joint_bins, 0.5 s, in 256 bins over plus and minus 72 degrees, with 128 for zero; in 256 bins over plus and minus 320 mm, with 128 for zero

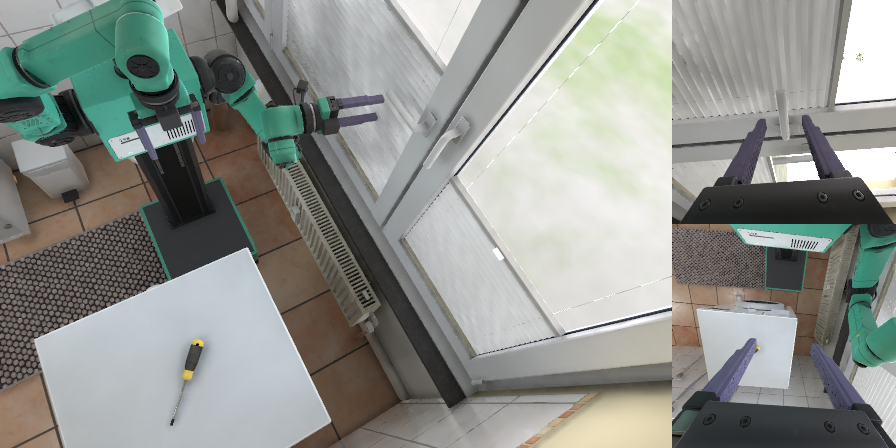R joints 153 7 -93 66 149 -115 73, 331 17 1360, 0 0 -100, 0 100 0, 80. L joints 32 22 -5 124 -63 -101 -61, 366 451 1302, 21 98 0, 0 0 100, 52. Torso joints 801. Camera 817 -17 2043, -29 30 -91, 47 87 14

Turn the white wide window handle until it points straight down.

128 128 128 128 128 128 128 255 125 132 140 122 137 139 133 155 128
